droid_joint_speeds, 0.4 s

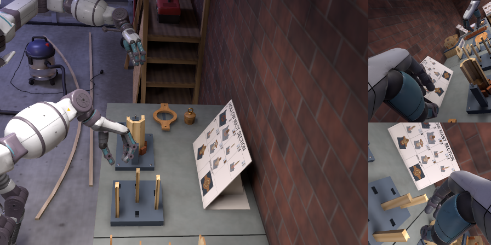R joints 111 65 -91 128 52 -73 33, 644 -267 283, 19 -36 -91, 89 46 1, 26, tips 22 35 153, 30 81 155, 5 81 154. L joints 100 88 -87 104 149 -43 -70, 629 416 304, 28 -41 -87, -49 72 -50, 26, tips 21 -35 153, 30 -81 154, 5 -81 155. Torso joints 521. Base. Camera 821 -1391 1273, 3 81 -59, 100 2 8

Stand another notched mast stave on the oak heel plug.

[-0.13, -0.10, -0.05, -0.07, -0.25, -0.47, 0.65, 0.78, 0.000, 0.000, 0.000, 0.000, 0.000, 0.000, 0.000, 0.000, 0.000, 0.00, 0.00, 0.00, 0.00, 0.00, 0.00, 0.00, 0.78, 0.000, 0.000, 0.000, 0.000, 0.000, 0.000, 0.000, 0.000, 0.000, 0.000, 0.000, 0.000, 0.000]
